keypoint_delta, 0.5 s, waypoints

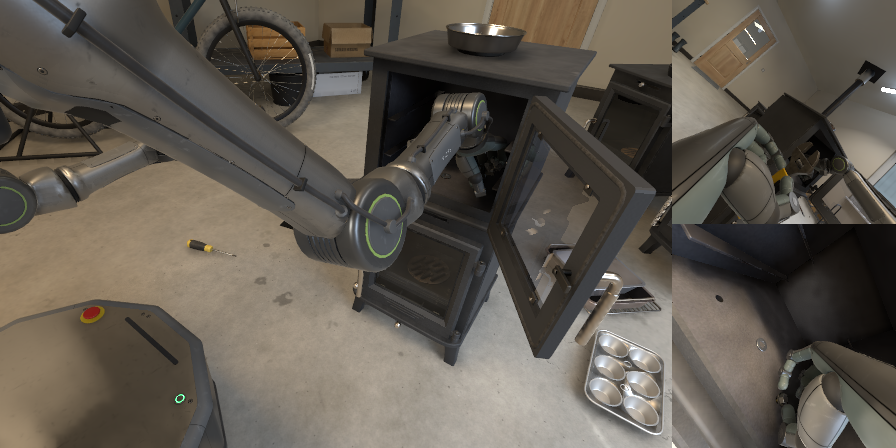R 332 410 696, 39 91 -11, 40 -6 92, 6, tips 11 38 128, 31 71 130, 8 53 82, -12 49 74, -25 48 66. L -149 323 759, 81 0 -59, -58 18 -80, 4, tips 23 -39 129, 22 -67 130, 8 -53 74, -12 -52 66, -26 -50 60. Camera 921, 2 59 81, 100 -3 0

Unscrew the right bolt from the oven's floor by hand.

R500500499503500507498501495t511509497i493491498m500500499r500500500l500500500 L500500500502499503497500496t503476487i506524482m500501501r500500500l501501501
